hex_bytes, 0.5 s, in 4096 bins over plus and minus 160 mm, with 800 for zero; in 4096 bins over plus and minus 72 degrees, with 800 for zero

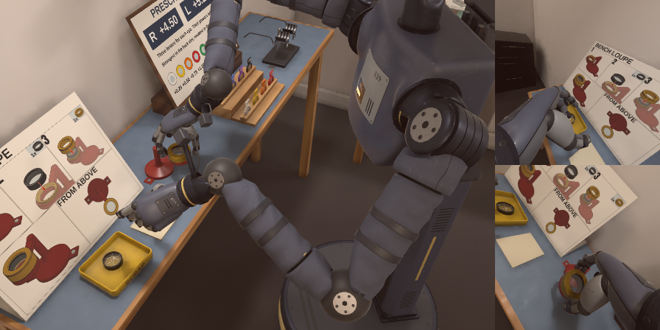R -177 805 900, 0 100 0, -100 0 2, 66, tips 15 6 124, 23 88 126, 6 88 126, -10 40 66, -21 39 60. L -235 740 661, -56 64 53, 69 0 73, 40, tips 15 -9 124, 16 -85 125, 6 -43 74, -10 -40 66, -21 -39 59. Base. Camera 1702, 0 69 73, 100 0 0

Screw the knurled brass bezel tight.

7FF8007F480180084697E80482B8018007B97F4800792802800800800800800800800800800800800800951800800800800800800800800800800800800800800800800800800
